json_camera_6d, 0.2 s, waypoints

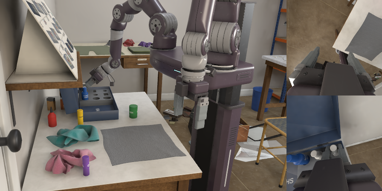R -333 -48 1578, -77 62 13, -13 -35 93, 27. L 138 67 848, -4 94 34, -49 -32 81, 94. Base. Camera 574, 3 -94 -35
{"right": {"position": [-0.333, -0.048, 1.578], "rotation": [-0.623, -0.700, -0.350, -0.128, -0.350, 0.928], "gripper": 0.027}, "left": {"position": [0.138, 0.067, 0.848], "rotation": [-0.872, 0.139, -0.470, -0.489, -0.315, 0.814], "gripper": 0.094}, "base": [0.000, 0.000, 0.000]}

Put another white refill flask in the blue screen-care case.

{"right": {"position": [-0.333, -0.045, 1.580], "rotation": [-0.623, -0.700, -0.350, -0.128, -0.351, 0.928], "gripper": 0.023}, "left": {"position": [0.138, 0.067, 0.848], "rotation": [-0.872, 0.139, -0.470, -0.489, -0.315, 0.814], "gripper": 0.094}, "base": [0.000, 0.000, 0.000]}
